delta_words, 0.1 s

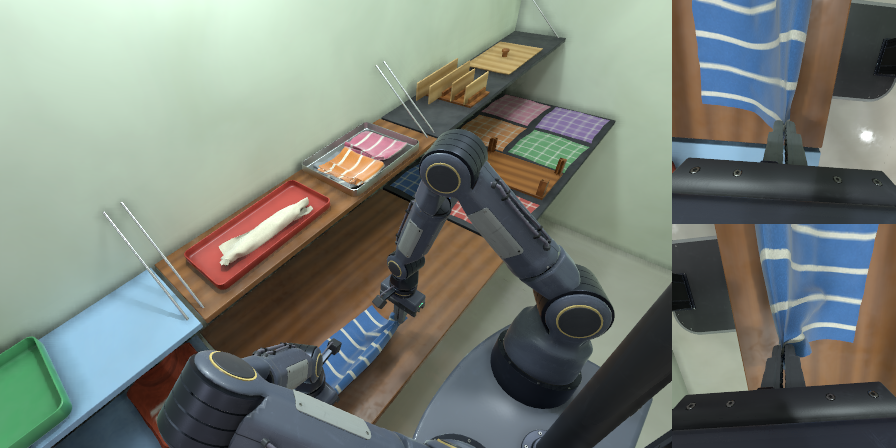R 87 906 568, -5 100 -5, -72 0 69, 3. L -125 899 347, 5 100 5, 72 0 -69, 2. Base. Camera 1013, -7 69 73, 100 10 0

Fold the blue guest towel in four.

R right 8 down 13 near 8 cw 2 close 3 L left 1 down 7 away 1 cw 2 close 1 B500500500
